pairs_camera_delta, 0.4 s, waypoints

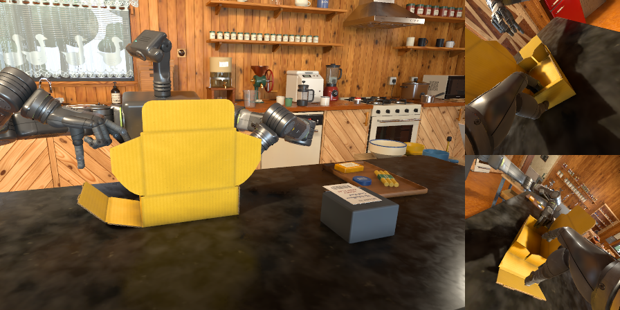R -300 1 739, 29 90 34, 92 -36 17, 96, tips 21 -9 124, 24 105 124, 6 107 125, -9 40 70, -22 38 64. L -9 84 850, -16 97 20, 93 8 36, 4, tips 16 -40 123, 23 -59 125, 7 -59 125, -10 -43 56, -22 -42 51. Base. Camera 353, 1 -96 -27

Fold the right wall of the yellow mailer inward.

R: position x=-47 y=+9 z=-19 rotation rx=+0.6 ry=+0.5 rz=-2.1 grip=-20 thumb thumb_x=-7 thumb_y=+12 thumb_z=+0 index index_x=+0 index_y=-13 index_z=+1 middle middle_x=+0 middle_y=-14 middle_z=+0 ring ring_x=+0 ring_y=+0 ring_z=-4 little little_x=+1 little_y=+1 little_z=-4 | L: position x=+1 y=+7 z=+3 rotation rx=+1.0 ry=+0.0 rz=-0.1 grip=-4 thumb thumb_x=+1 thumb_y=-14 thumb_z=-5 index index_x=-2 index_y=+9 index_z=-4 middle middle_x=-1 middle_y=+8 middle_z=-4 ring ring_x=+0 ring_y=+1 ring_z=+0 little little_x=+0 little_y=+0 little_z=+0 | base forward=+0 left=+0 turn_left=+0.0
